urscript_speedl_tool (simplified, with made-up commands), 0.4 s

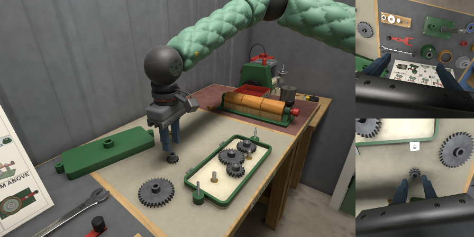R -39 304 461, 0 100 0, -55 0 -84, 33. L -270 91 142, 0 100 0, -71 0 -70, 110. Camera 366, -3 45 89, 100 7 0

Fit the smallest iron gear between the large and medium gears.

right: speedl(in_tool([0.002, 0.000, 0.026, 0.00, 0.00, 0.00]), a=5)
right: rq_move(177)
left: speedl(in_tool([0.000, 0.000, 0.000, 0.00, 0.00, 0.00]), a=5)
left: rq_move(0)
